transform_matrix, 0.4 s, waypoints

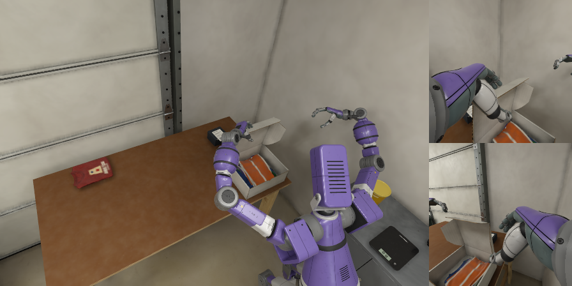R 579 -373 458, 14 69 -71, 91 19 36, 66, tips 15 6 124, 21 87 125, 4 87 125, -12 87 122. L 623 75 458, 1 -70 -71, -86 36 -36, 67, tips 15 -6 124, 21 -87 125, 4 -88 125, -13 -88 121. Base. Camera -205 756 1390, 62 -35 -70, -42 -91 8
right matrix: -0.381 0.914 0.139 0.579 0.699 0.187 0.690 -0.373 0.605 0.360 -0.710 0.458; gripper: 0.066; thumb: 0.015 0.006 0.124; index: 0.021 0.087 0.125; middle: 0.004 0.087 0.125; ring: -0.012 0.087 0.122
left matrix: -0.515 -0.857 0.007 0.623 -0.614 0.363 -0.701 0.075 0.598 -0.365 -0.714 0.458; gripper: 0.067; thumb: 0.015 -0.006 0.124; index: 0.021 -0.087 0.125; middle: 0.004 -0.088 0.125; ring: -0.013 -0.088 0.121
base: 0.000 0.000 0.000

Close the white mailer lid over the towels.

right matrix: -0.381 0.914 0.139 0.579 0.699 0.187 0.690 -0.373 0.605 0.360 -0.710 0.459; thumb: 0.015 0.007 0.124; middle: 0.004 0.086 0.125
left thumb: 0.015 -0.005 0.124; index: 0.021 -0.088 0.125
base: 0.016 -0.004 0.032
